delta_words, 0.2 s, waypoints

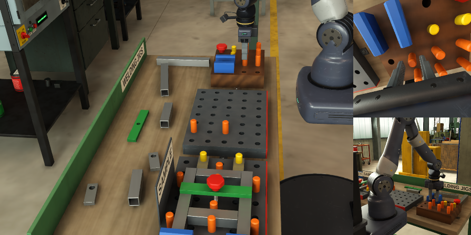R 216 739 1576, 0 100 0, 18 -1 98, 35. Base. Camera 842, -3 54 84, 100 6 0

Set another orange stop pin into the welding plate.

R down 18 ccw 1 close 26 B500500500
